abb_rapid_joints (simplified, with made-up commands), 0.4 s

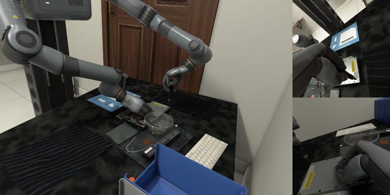R joints 36 12 -81 74 150 44 -26, 473 162 533, 25 74 -63, 95 -32 1, 0, tips 17 38 122, 24 50 125, 6 44 71, -13 40 63. L joints 47 39 -51 56 93 -103 -137, 525 279 621, -1 -7 -100, 91 42 -4, 8, tips 17 -34 123, 24 -57 124, 6 -59 124, -14 -43 56. Torso joints 527. Base. Camera 883 -468 960, -50 74 -44, 81 59 7
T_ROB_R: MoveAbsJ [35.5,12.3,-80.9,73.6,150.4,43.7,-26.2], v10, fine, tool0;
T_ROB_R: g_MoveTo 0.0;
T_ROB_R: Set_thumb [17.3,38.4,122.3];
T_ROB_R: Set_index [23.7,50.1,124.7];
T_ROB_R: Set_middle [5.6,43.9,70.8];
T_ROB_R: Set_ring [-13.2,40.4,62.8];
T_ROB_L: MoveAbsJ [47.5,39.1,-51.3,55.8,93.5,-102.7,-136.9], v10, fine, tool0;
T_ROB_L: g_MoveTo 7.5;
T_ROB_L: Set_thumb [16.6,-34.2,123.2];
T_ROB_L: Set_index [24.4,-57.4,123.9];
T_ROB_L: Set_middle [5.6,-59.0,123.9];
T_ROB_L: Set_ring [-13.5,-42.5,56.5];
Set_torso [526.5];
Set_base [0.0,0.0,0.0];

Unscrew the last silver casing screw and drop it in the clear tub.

T_ROB_R: MoveAbsJ [35.5,12.1,-81.0,73.1,150.3,43.6,-26.1], v10, fine, tool0;
T_ROB_R: Set_thumb [15.8,39.4,122.1];
T_ROB_R: Set_index [23.7,52.4,124.5];
T_ROB_R: Set_middle [5.6,43.9,71.5];
T_ROB_R: Set_ring [-13.2,40.4,63.1];
T_ROB_L: MoveAbsJ [47.6,39.0,-51.3,55.6,93.5,-102.7,-137.0], v10, fine, tool0;
T_ROB_L: g_MoveTo 0.0;
T_ROB_L: Set_thumb [22.0,-69.2,106.1];
T_ROB_L: Set_index [23.5,-38.8,115.5];
T_ROB_L: Set_middle [5.6,-39.0,112.2];
T_ROB_L: Set_ring [-13.4,-42.4,56.6];
Set_base [0.0,0.2,0.0];
